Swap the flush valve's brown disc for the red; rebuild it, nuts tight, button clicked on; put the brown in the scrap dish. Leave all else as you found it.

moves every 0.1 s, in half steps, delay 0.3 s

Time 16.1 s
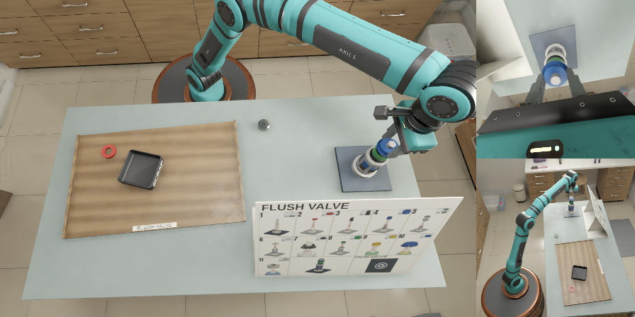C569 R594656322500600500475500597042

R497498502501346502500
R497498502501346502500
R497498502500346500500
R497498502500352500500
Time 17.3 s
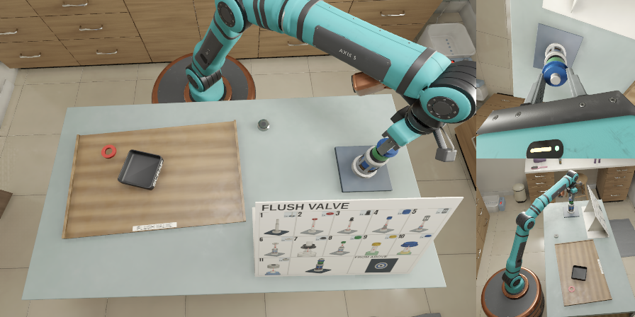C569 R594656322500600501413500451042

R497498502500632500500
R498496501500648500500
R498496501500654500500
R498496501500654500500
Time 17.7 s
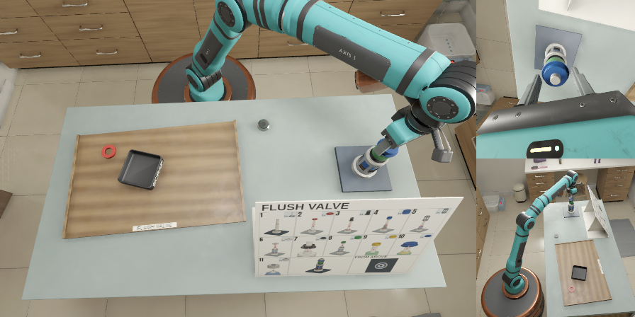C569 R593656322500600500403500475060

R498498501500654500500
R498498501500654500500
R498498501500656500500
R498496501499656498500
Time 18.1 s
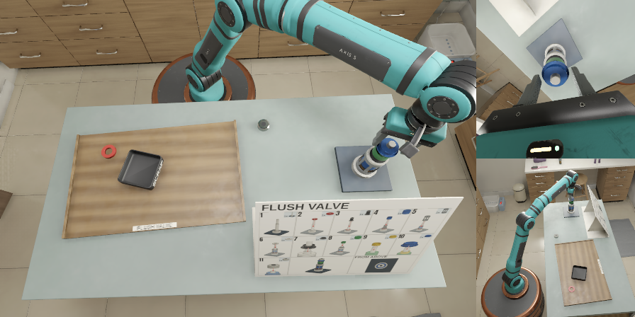C569 R594656322500600500415499553060

R497496502497656499500
R497496502497654499500
R497498502498654501500
R498498501500646500500
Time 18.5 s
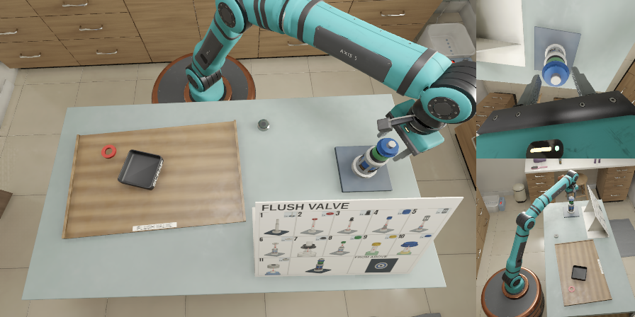C569 R594656322500600501482499598060

R498498501500610500500
R498496501499556498472
R498496501497482499500
R498496501497418499500
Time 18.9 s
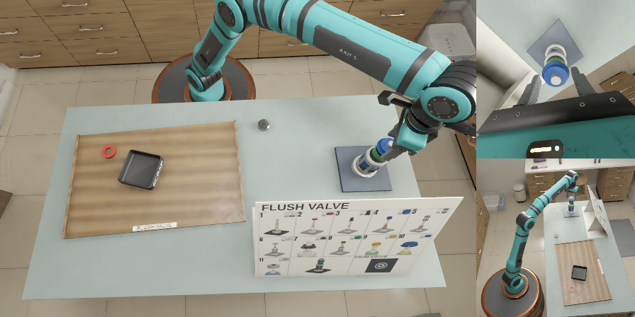C569 R594656322500600501559500581060

R498496501500374500500
R498496501500354500500
R498496501500346500500
R498496501500344500500
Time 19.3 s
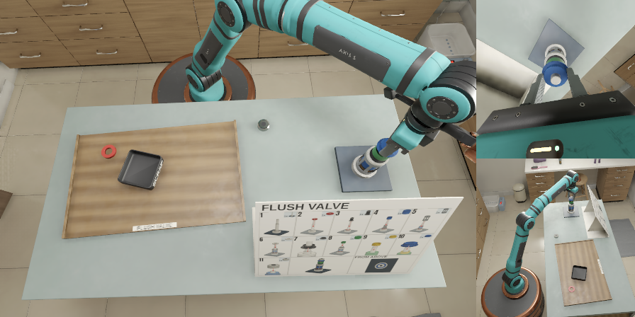C569 R594656322500600500553500585043

R498496501500344500500
R498496501500346500500
R498496501500346500500
R498496501502346499500
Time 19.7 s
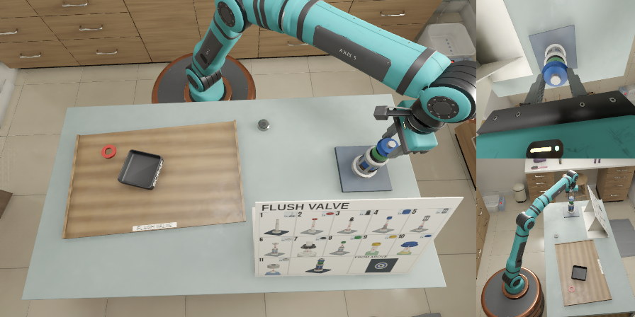C569 R594656322500600500475500597043

R498496501502344499500
R498496501502344499500
R497496502502344499500
R497496502500352500500
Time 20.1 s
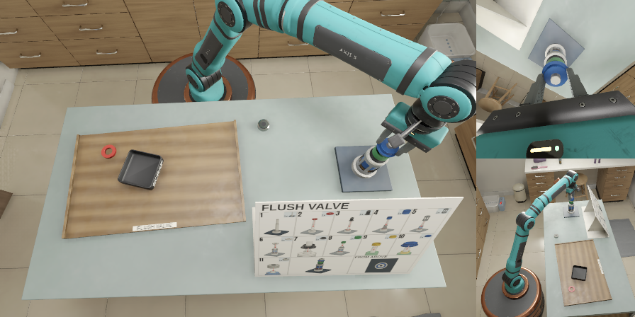C569 R594656322500600500412500547043

R497496502499392498500
R497496502499436498500
hold
hold
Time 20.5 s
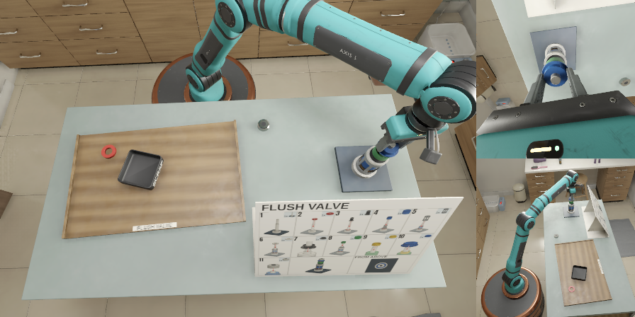C569 R594656322499600501405500468043

hold
hold
R498496501502546499517
R498496501500594500500
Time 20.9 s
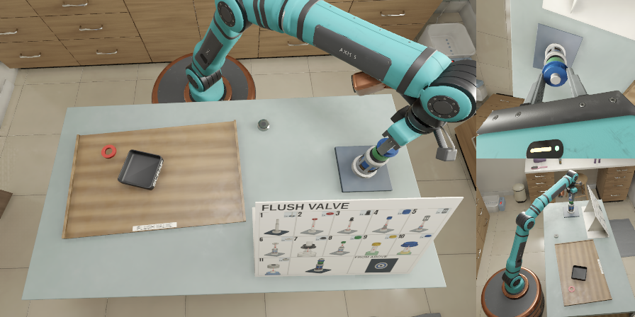C569 R594656322500600500413500451043

R498496501500634500500
R498498501500650500500
R498498501500654500500
R498498501500654500500
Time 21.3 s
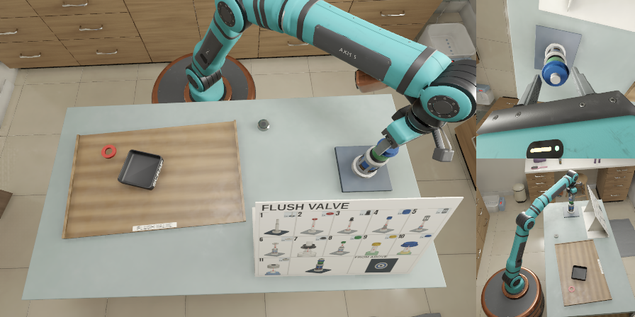C569 R594656322500600500403500475060

R497498499499654498500
R498498501499654498500
R497498502499654498500
R497496502499656498500
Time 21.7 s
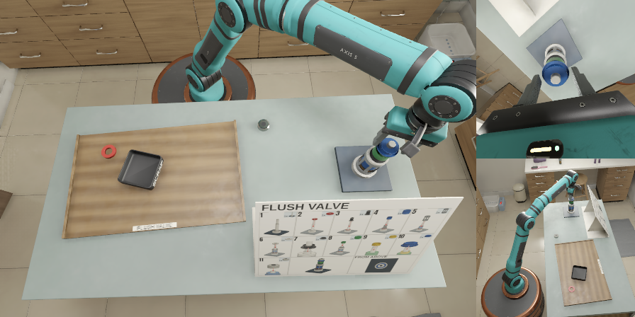C569 R594656322499600500415499553060

R497498502499656498500
R498496501499656498500
R498498501500654500500
R498496501498646501500
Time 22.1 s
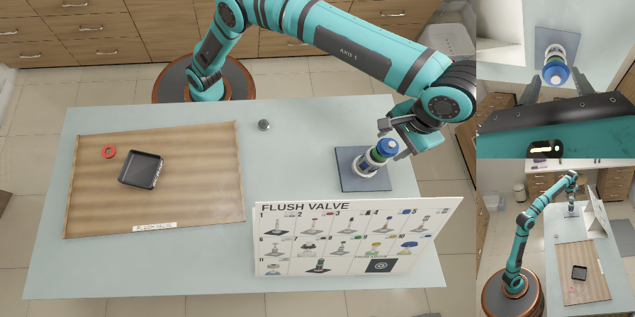C569 R594656322500600500482499598060

R498498501498608501500
R498496501498556501472
R497496502499482498500
R498498501499418498500
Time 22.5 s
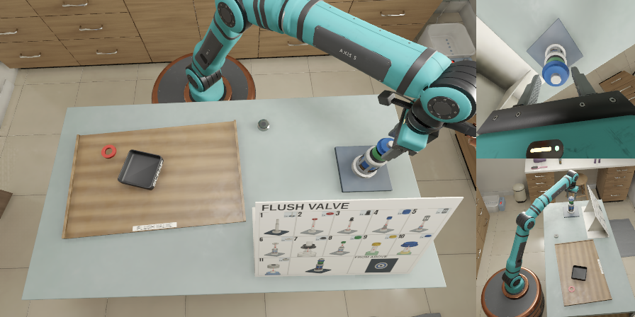C569 R594656322500600501559500581060

R498498501499374498500
R498498501500352500500
R498498501500346500500
R498498501502346499500
